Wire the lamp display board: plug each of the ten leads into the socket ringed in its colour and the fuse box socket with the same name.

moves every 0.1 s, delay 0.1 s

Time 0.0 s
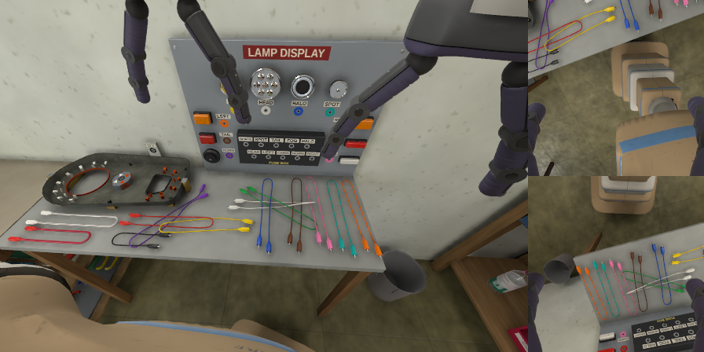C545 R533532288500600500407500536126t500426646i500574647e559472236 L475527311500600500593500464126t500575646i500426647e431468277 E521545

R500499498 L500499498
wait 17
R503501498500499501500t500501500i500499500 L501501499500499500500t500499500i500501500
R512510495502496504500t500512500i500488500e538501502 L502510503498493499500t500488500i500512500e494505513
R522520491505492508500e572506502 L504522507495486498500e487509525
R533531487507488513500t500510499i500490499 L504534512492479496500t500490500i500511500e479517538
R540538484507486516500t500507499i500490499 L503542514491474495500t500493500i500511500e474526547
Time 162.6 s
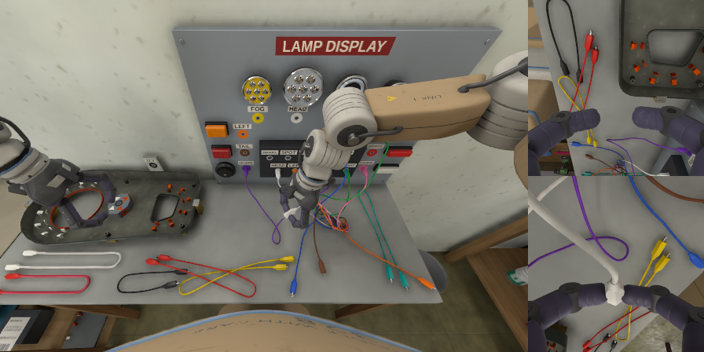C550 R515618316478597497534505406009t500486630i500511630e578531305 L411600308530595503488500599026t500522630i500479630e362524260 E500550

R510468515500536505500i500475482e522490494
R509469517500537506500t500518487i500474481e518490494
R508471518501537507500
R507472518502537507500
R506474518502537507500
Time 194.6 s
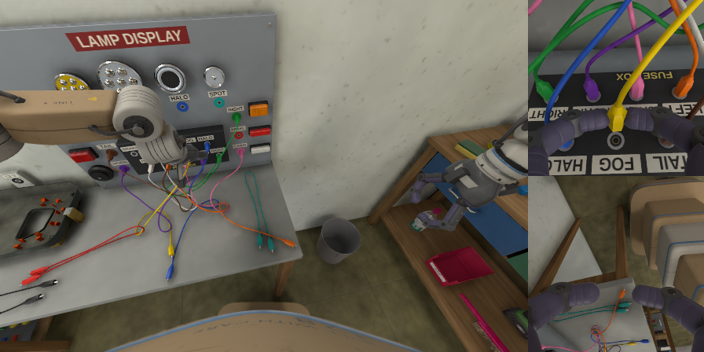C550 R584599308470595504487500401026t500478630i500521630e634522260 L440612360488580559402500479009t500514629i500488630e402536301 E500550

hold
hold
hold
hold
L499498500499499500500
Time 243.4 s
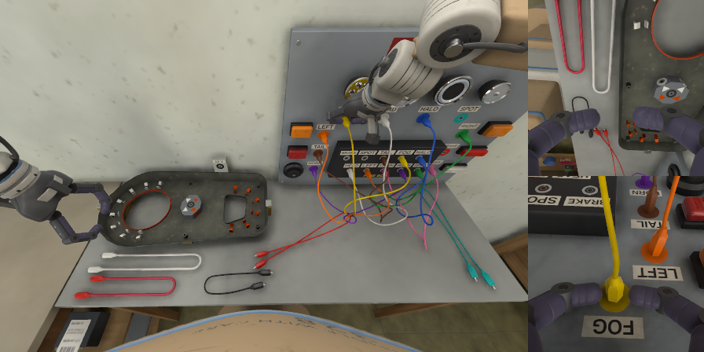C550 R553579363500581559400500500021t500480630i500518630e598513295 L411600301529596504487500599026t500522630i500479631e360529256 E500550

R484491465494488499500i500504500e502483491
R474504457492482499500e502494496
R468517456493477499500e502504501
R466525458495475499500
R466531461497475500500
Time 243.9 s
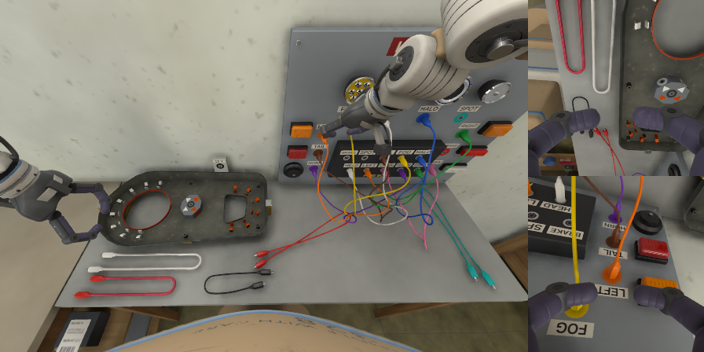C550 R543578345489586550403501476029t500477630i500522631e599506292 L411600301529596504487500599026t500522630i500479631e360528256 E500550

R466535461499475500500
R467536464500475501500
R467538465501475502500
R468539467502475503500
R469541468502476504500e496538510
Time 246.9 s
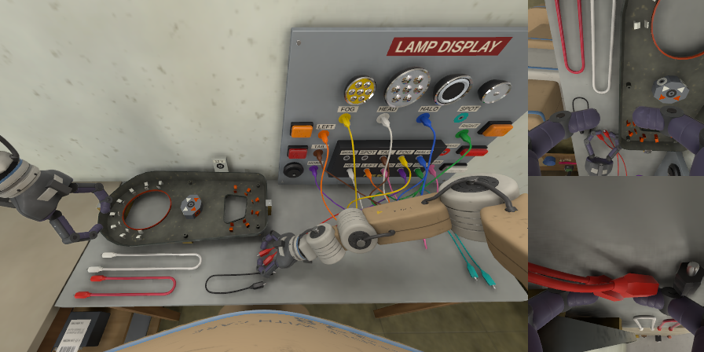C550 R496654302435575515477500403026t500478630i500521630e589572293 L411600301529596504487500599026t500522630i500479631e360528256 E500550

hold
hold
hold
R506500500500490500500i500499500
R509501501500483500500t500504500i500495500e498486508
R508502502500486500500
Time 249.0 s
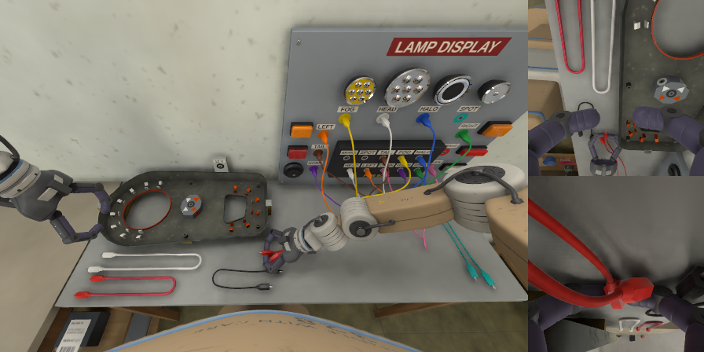C550 R498654302434575503494499400010t500487626i500513629e590568296 L411600302529596504487500599026t500522630i500479631e360528256 E500550

R497489499501499508500t500515493i500473481
R495480499501498514500t500514494i500475483
R495473501501497519500t500511495i500479487
R495470503501495520500t500507497i500484490
R497470507500495516500t500509496i500482489
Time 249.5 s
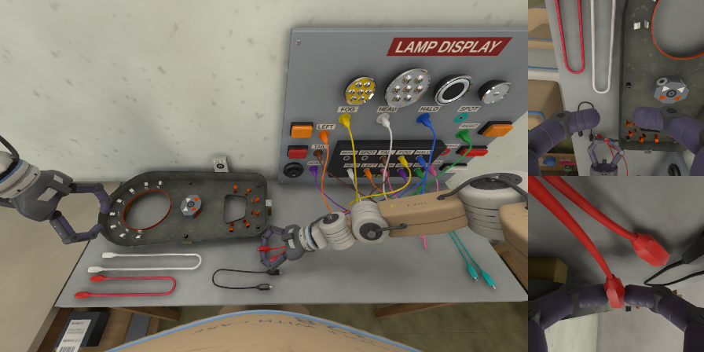C550 R496646302420560502497500400010t500487628i500513630e595569293 L411600301529596504487500599026t500522630i500479631e360528256 E500550

R499470511500497510500t500509496i500483489
R501471516t500508496i500485491
R502473517500501499500t500507497i500487492
R503477516500502496500
R503480513500501496500e499479509
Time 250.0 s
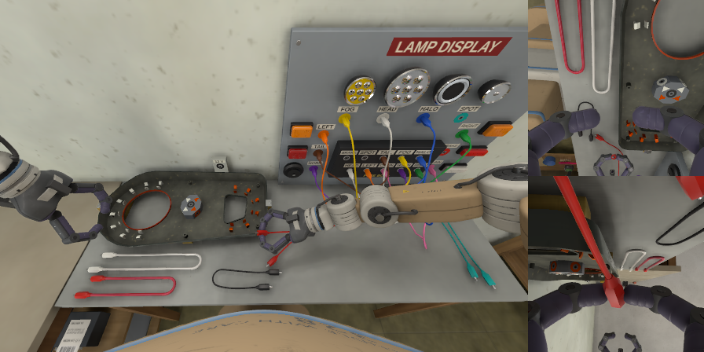C550 R495632310414552500500500400010t500486629i500513630e599565293 L411600301529596504487500599026t500522630i500479631e360528256 E500550

R502488507
hold
hold
hold
R504486498500502499500
R509473497500505497500
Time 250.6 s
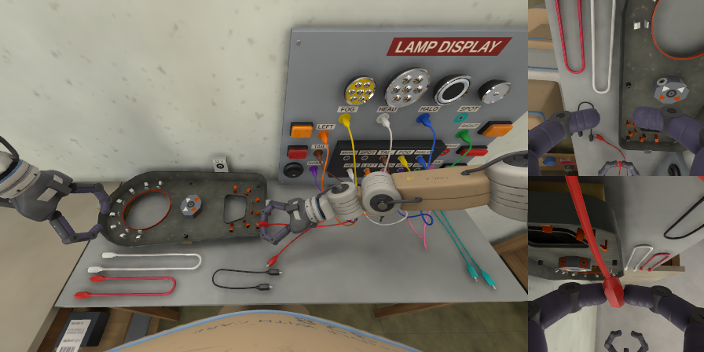C550 R496628312416554500500500400010t500486630i500513630e599559295 L411600301529596504487500599026t500522630i500479631e360528256 E500550

R520467496499511492500t500509495i500485491
R531468494497517488500
R539474494495523485500e521462494
R541481496494526485500t500510494i500483489
R542488499492528485500t500512493i500480487
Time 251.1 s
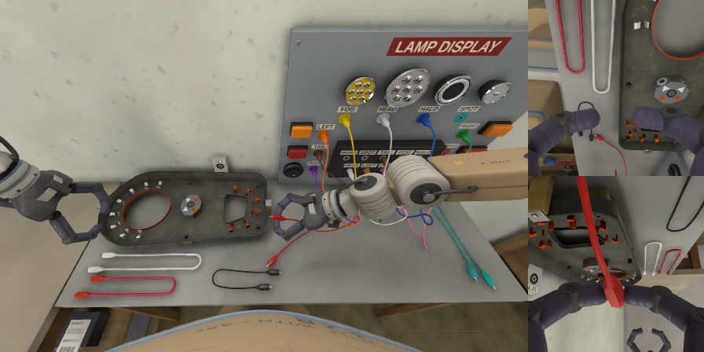C550 R507615311427566516476498403010t500486629i500513630e609545293 L411600301529596504487500599026t500522630i500479631e360528256 E500550

R542492502491528486500t500514491i500478484
R539495505491528487500t500515490i500476482
R536496508492528489500t500517489i500473479
R531497510493527491500t500516490e482471508
R528498512493525493500t500517490i500472479e481475507
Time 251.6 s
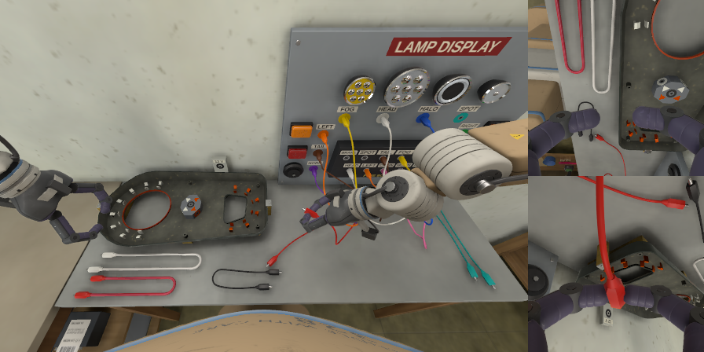C550 R527611313456583534433495426009t500487628i500513630e609530293 L411600301529596504487500599026t500522630i500479631e360528256 E500550

R524499513494523495500
R522498515495522496500
R520498517496520497500t500515491i500474480
R519498519497520497500t500511494i500478485
R518498521498519497500t500508497i500483490
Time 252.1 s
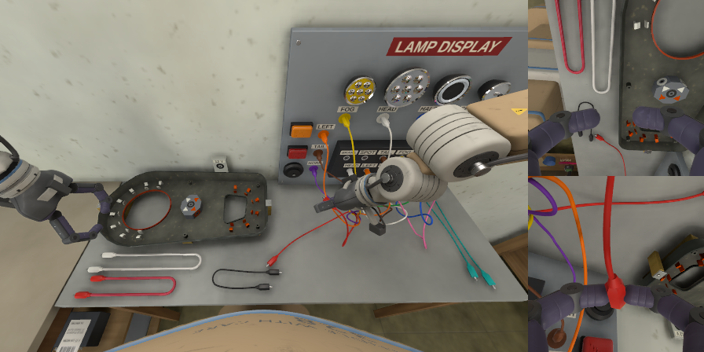C550 R540611321478590538409495458008t500488628i500513630e603521295 L411600301529596504487500599026t500522630i500479631e360528256 E500550

R517498523499518498500t500506497i500485491
R517498525500516498500t500507496
R517498525501514498500e493499503
R518499525502512498500e496499502
R519499525503509499500t500509495i500486492e501501500
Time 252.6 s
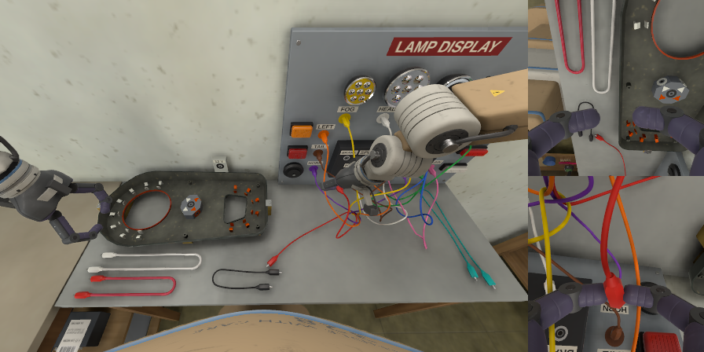C550 R549610333493591541401498487010t500486630i500512630e599519296 L411600301529596504487500599026t500522630i500479631e360528256 E500550

R522500523502507499500
R524500521502505499500
R522501515
R518501510501501500500
R511500504
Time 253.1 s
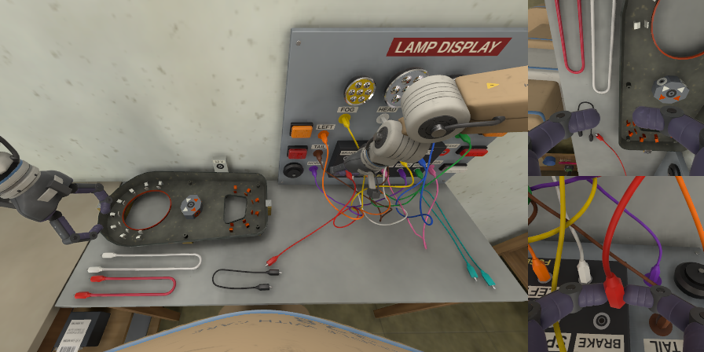C550 R559611345500590544400500499010t500486630i500513630e603521295 L411600301529596504487500599026t500522630i500479631e360529256 E500550

R505499500
hold
R501499499
hold
hold
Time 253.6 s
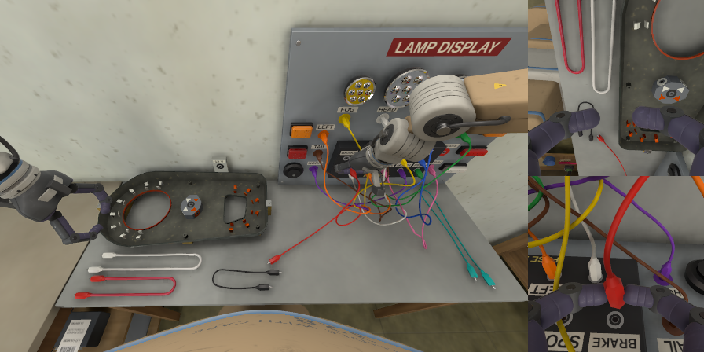C550 R562611347500590544400500499010t500486629i500513630e604521294 L411600301529596504487500599026t500522630i500479631e360529256 E500550

hold
R500499503501505500500
R500499508502509500500
R500498512502511500500
R500498512502510500500
R500498509502507500500
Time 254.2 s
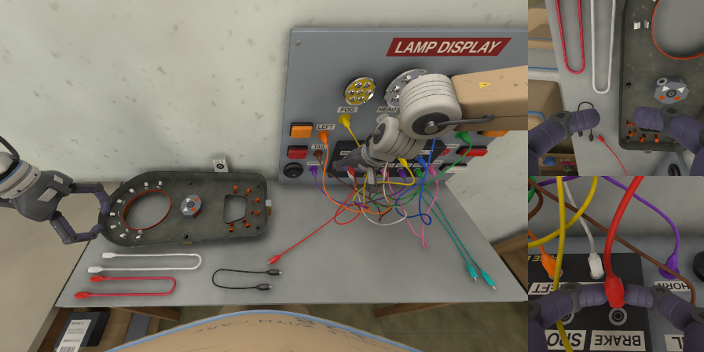C550 R562611350505589546400500509010t500486629i500513630e601522296 L411600301529596504487500599026t500522630i500479631e360529256 E500550

R501499507
R501499505
R501499505
R501498503
R501498501
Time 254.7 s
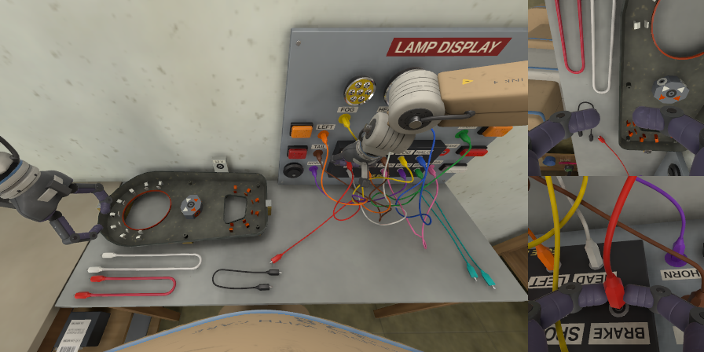C550 R562611354508588547401500516010t500486630i500513630e597522298 L411600301529596504487500599026t500522630i500479631e360529256 E500550

R501498500
R501499501
R501499502t500510495i500484491
R501499503t500512493i500482489
R501498504t500513492i500479487
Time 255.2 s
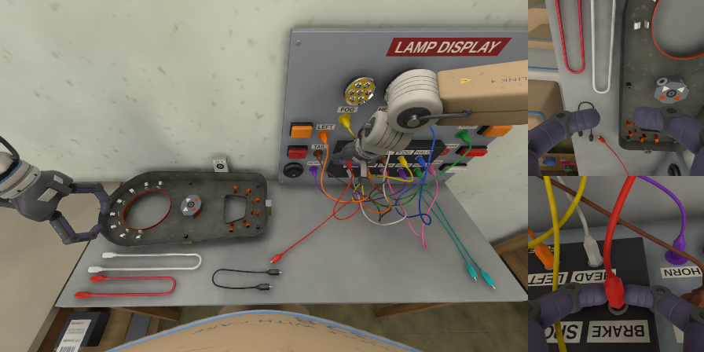C550 R562611355508588547401500515009t500486629i500512630e597523298 L411600301529596504487500599026t500522630i500479631e360529256 E500550

R501498506t500515490i500476484
R501497508t500516490i500474482
R501497510t500517489i500472479
R501497511
R501496511
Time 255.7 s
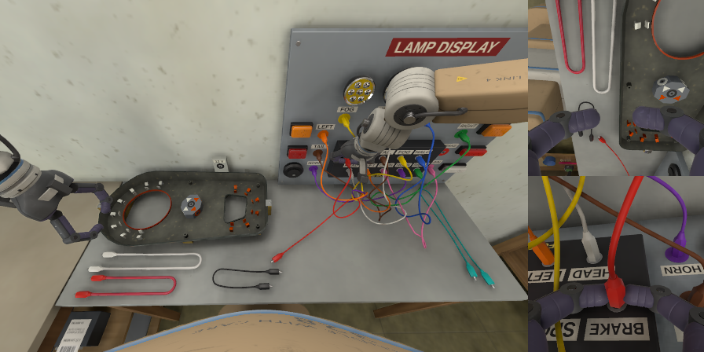C550 R562611357508588546401501515008t500488628i500512630e596523300 L411600302529596504487500599026t500522630i500479631e360528257 E500550

R501496510
hold
hold
hold
hold
R501497505
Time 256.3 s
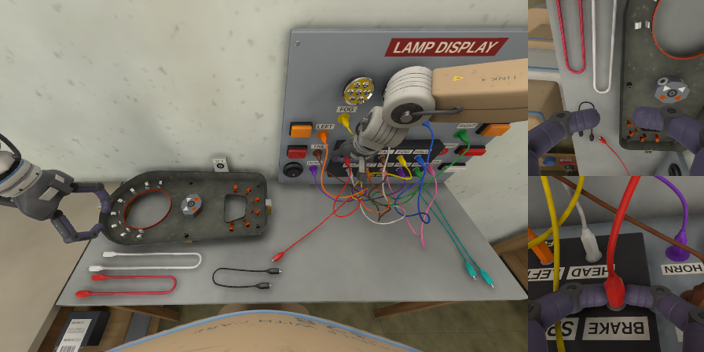C550 R562611359507588546401501515008t500487628i500512630e596523301 L411600302529596504487500599026t500522630i500479631e360528258 E500550

R501498501e500496499
R501499499500500500500
R501499497
R501499497
hold
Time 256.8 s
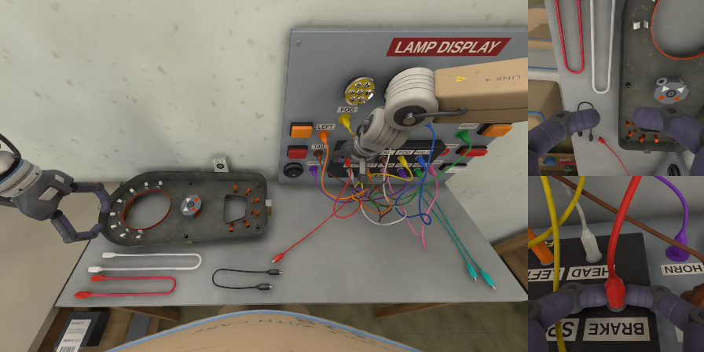C550 R562611357507588547401501515008t500488628i500512630e596522299 L411600302529596504487500599026t500522630i500479631e360528257 E500550

hold
R501499499t500515491i500475482
Rt500507496i500486491
R501499499501500500500t500497500i500500498
Rt500494502i500506501
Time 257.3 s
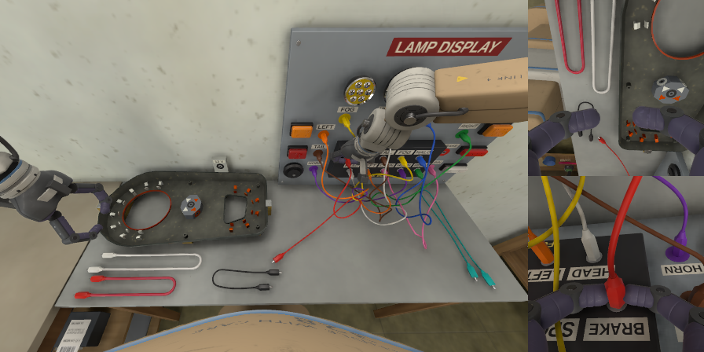C550 R562611357508588547401501515009t500487629i500512630e596522299 L411600301529596504487500599026t500522630i500479631e360529256 E500550

Rt500494502i500507501
R501498499t500495502i500506501
R500493496i500502500
R500487492t500498500
R500485486500499501500
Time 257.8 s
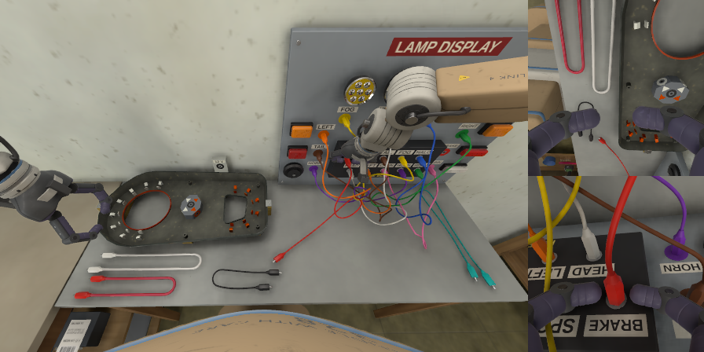C550 R562610356508588547401501515023t500480631i500519631e596522298 L411600301529596504487500599026t500522630i500479631e360529256 E500550

R501487480499497501500t500497500i500502500
R501491471499494502500t500497500
R502496464499491503500
R501501461498488503500t500499499
R500505460498486503500t500500499e526503484
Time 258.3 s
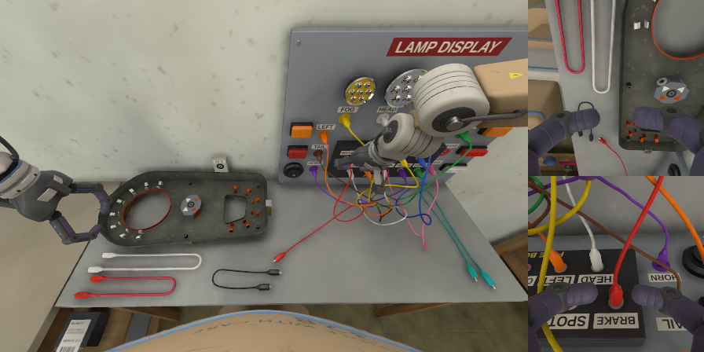C550 R561606343500588547400497505028t500477630i500521631e604518294 L411600301529596504487500599026t500522630i500479631e360529256 E500550

R498507460498484503500t500501500e526505483
R496508461498483503500e527508482
R495510463498481503500e524513483
R493512464499480503500t500501500
R490513462499477503500
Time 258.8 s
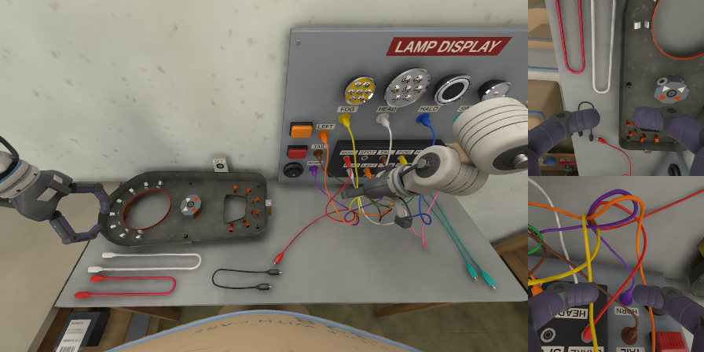C550 R559610324483589542403493475027t500478630i500521631e617521285 L411600301529596504487500599026t500522630i500479631e359529256 E500550

R487514462499474503500
R483515463500471502500
R479517465501468502500
R475518468501465503500
R473518472502464503500e498517505
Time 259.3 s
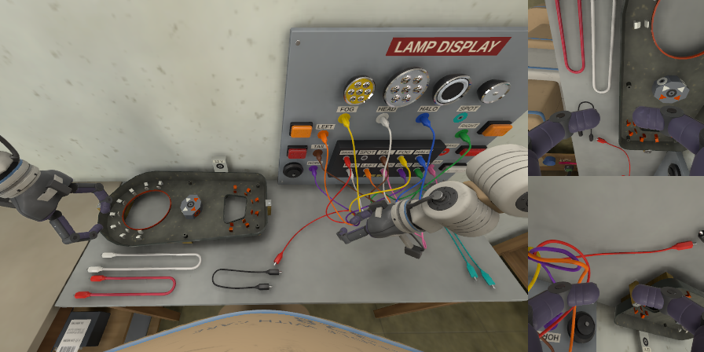C550 R549619305462588528427490432026t500478630i500521631e625532278 L411600302529596504487500599026t500522630i500479631e359528256 E500550

R470518477503463504500e490514512
R467517481503462504500
R465517486503462505500
R464517491504463506500
R463516496504464507500
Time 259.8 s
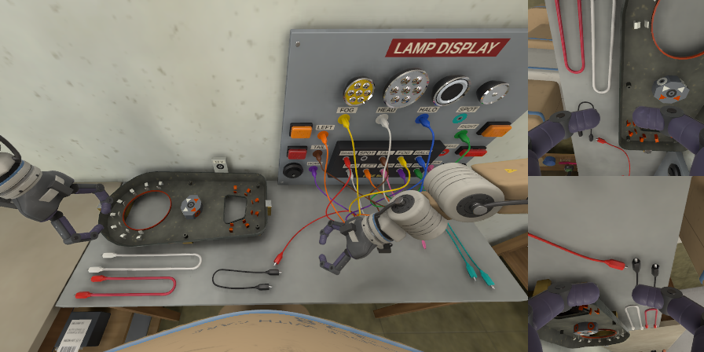C550 R532629295446584500485491402026t500478630i500521631e619541285 L411600302529596504487500599026t500522630i500479631e359529256 E500550

R461516499503464508500
R459518504503464508500
R460521508502466509500e441514527
R468523508502474507500
R479522506501483505500
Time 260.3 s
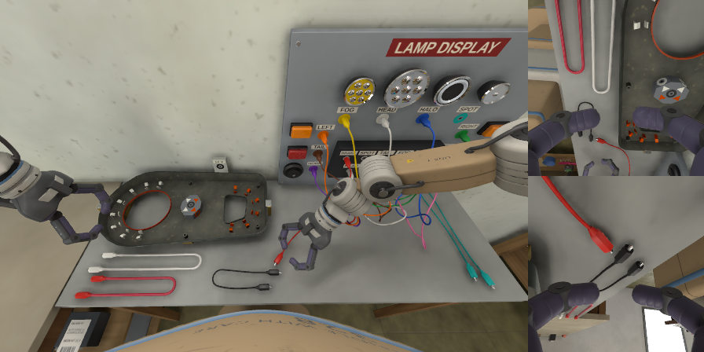C550 R512639296444577469546498411026t500478630i500521631e596549299 L411600301529596504487500599026t500522630i500479631e360528256 E500550

R491513503501491503500
R498504501
hold
hold
hold
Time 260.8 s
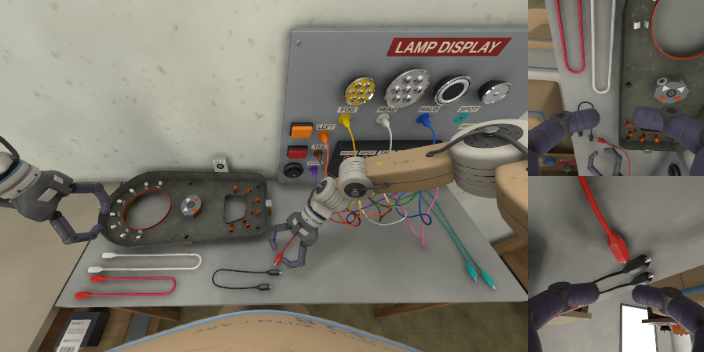C550 R508644297445575463556500417026t500478630i500521631e585553302 L411600301529596504487500599026t500522630i500479631e360528256 E500550

hold
R502502499500495500500
R502505499500489500500
R502507500500485500500
R502508500500484499500
R502508499500484499500
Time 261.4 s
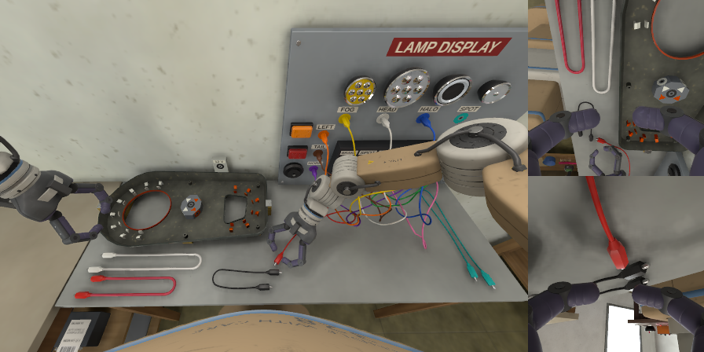C550 R508646297450575457566500425026t500478630i500521631e579553303 L411600301529596504487500599026t500522630i500479631e360528256 E500550

R502508499500485500500
R502510499500490500500
R501511499500495500500
R501512499e490515496
R501511499t500505500i500495500e493515495
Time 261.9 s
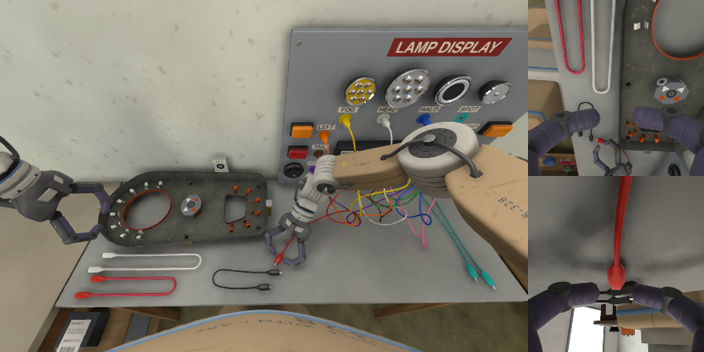C550 R509651297461575447580500441026t500478630i500521631e567556303 L411600301529596504487500599026t500522630i500479631e360528256 E500550

R501508498
R501504498i500495500
Rt500502500i500495500
Rt500502500i500495500
Rt500502501
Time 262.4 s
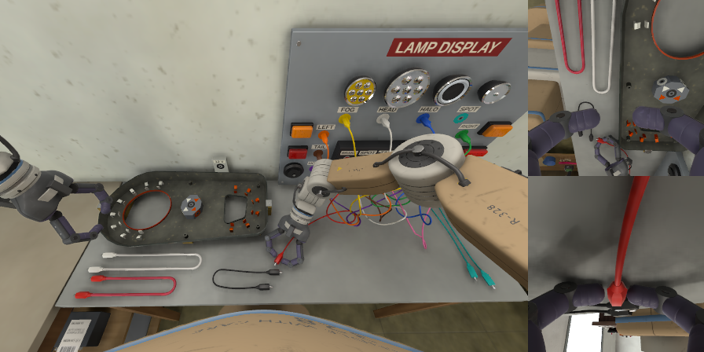C550 R509654297461575447581500441017t500483629i500516630e565560302 L411600301529596504487500599026t500522630i500479631e360529256 E500550

Rt500503501i500496501
Rt500502499i500495498
R502502498t500509495i500484491
Rt500515490i500476482
Rt500516490i500475481
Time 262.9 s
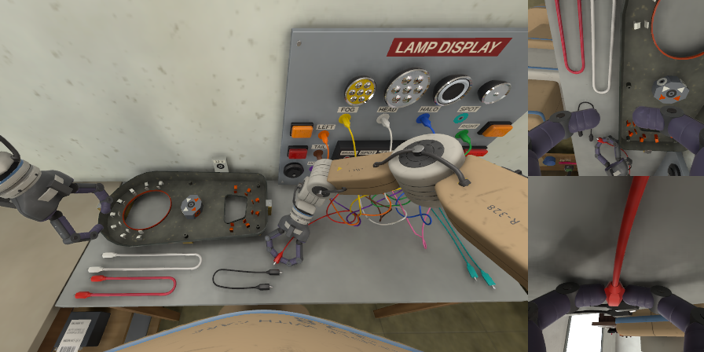C550 R509655297461575447581500441011t500485628i500512629e565560302 L412600301529596504487500599026t500522630i500479631e360528256 E500550

Rt500517490i500474482
R502499498
R501489493500502499500
R498477487500505497500
R492466486500514494500t500516490i500476483
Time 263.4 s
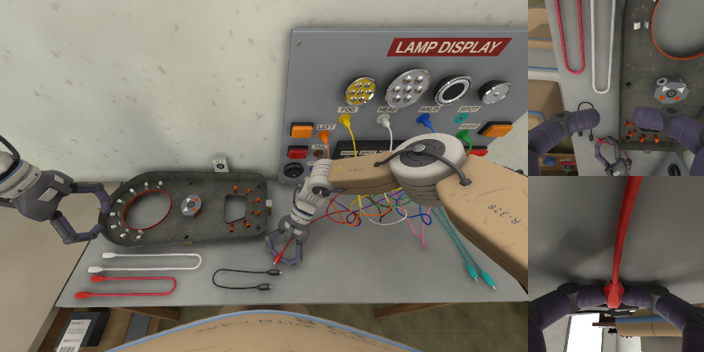C550 R509654296461576447580499440009t500485629i500511629e566559302 L412600301529596504487500599026t500522630i500479631e360528256 E500550

R489464489500523490500t500513493i500481488
R492469495500530488500t500511494i500483490
R498476499500534488500t500513492i500480487
R506482501499535489500t500515490i500478484
R514485502499536490500t500517489i500476482
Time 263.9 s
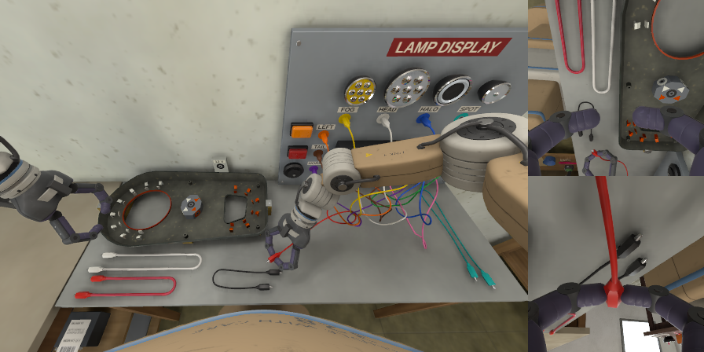C550 R505639293456583465549489413009t500485629i500511630e581551303 L411600301529596504487500599026t500522630i500479631e360528256 E500550

R521487501500535491500t500518488i500475481e528492494
R527487500501535491500
R533487499501534491500t500517488
R538488498501533492500
R542488497502532492500
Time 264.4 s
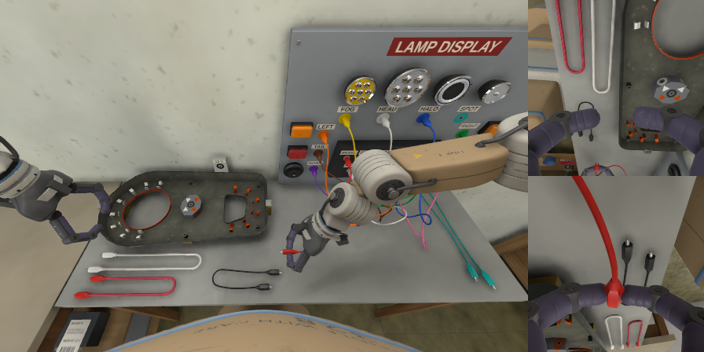C550 R516632295457590493487486402009t500486629i500511630e596547300 L411600301529596504487500599026t500522630i500479631e360528256 E500550

R546488495502530491500
R548487494502528491500
R547488494502526491500e510478497
R536491495502519493500e503482498
R521495496501510495500e499489502
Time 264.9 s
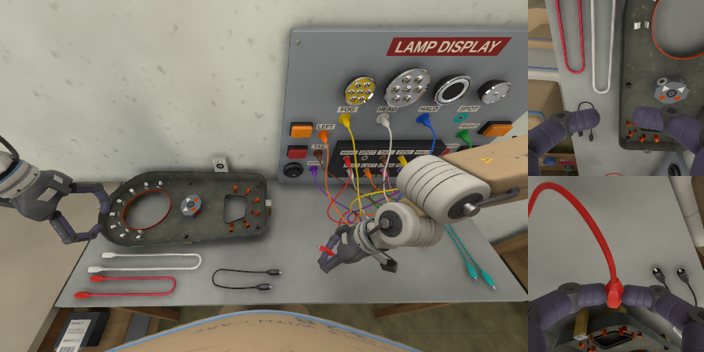C550 R539626293473595516438495422009t500486629i500511630e606539295 L411600301529596504487500599026t500522630i500479631e360528256 E500550

R505498491499503498500e483472508
R504500490498502498500t500514490i500478485e459439513
R514497500500505497500t500511493i500483490e453428507
R516495506502505497500t500510494i500484491e471452500
R509496503501503499500t500512492i500482488
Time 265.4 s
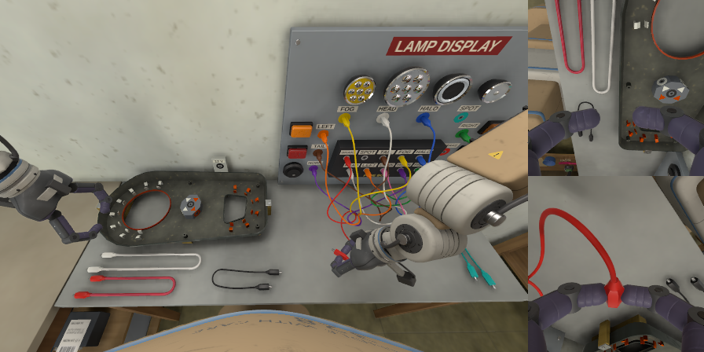C550 R546625291480596519429499430009t500486629i500511630e594518299 L411600301529596504487500599026t500522630i500479631e360528256 E500550

R503499499t500510494i500485491
Rt500508495i500488493
hold
B500499500
B500492500
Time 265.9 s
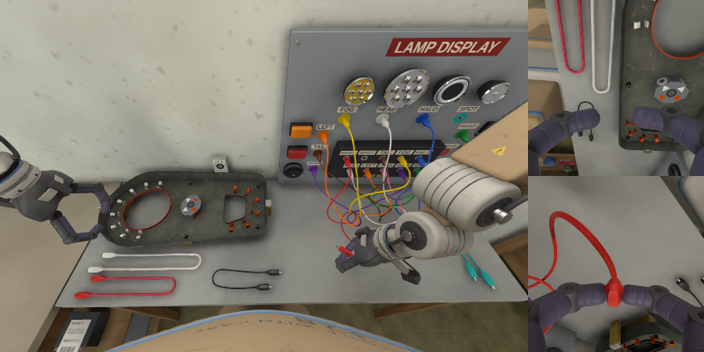C550 R548625292481596520427500432009t500485629i500511630e591514298 L411600301529596504487500599026t500522630i500479631e359529256 E500550

B500480501
R504500499 B500467501
B500455501
B500444501
B500438501
